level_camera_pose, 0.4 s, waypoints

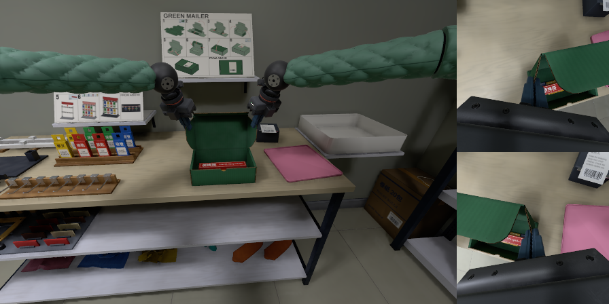R 105 261 695, -24 90 37, 87 4 48, 2. L -157 264 676, 19 90 40, 94 -4 -35, 2. Base. Head -5 29. Camera 459, 0 49 87, 100 0 0
R526565424476590537587504548002 L461566419519590540594496465002 B500500500 E500500

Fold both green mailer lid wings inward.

R520568418501583556600500498000 L468568414492583556599499516000
